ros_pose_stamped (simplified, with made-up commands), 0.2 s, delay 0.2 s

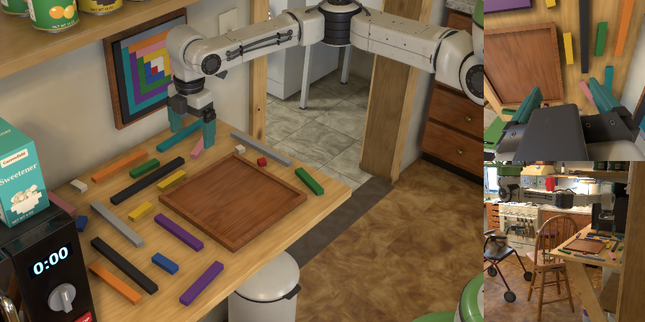R 814 -384 1119, 0 0 -100, 48 -88 0, 94. Base. Camera 1163 750 1921, -31 -74 -60, -92 39 0
pose: {position: {x: 0.8137, y: -0.3837, z: 1.1188}, orientation: {x: -0.969, y: -0.246, z: -0.002, w: 0.000}}
gripper: {position: 0.0940}
base: {forward: 0.0000, left: 0.0000, turn_left: 0.000}

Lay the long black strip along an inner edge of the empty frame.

pose: {position: {x: 0.8134, y: -0.3842, z: 1.1189}, orientation: {x: -0.969, y: -0.246, z: -0.003, w: 0.001}}
base: {forward: 0.0496, left: 0.0171, turn_left: -0.030}
